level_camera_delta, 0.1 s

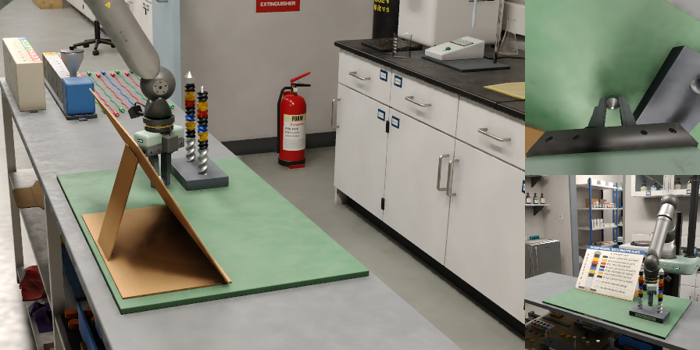R -222 633 1844, 0 100 0, 65 0 76, 22. Base. Camera 661, 0 32 95, 100 -1 0

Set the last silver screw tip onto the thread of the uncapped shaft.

R500470501500492500478 B500500500
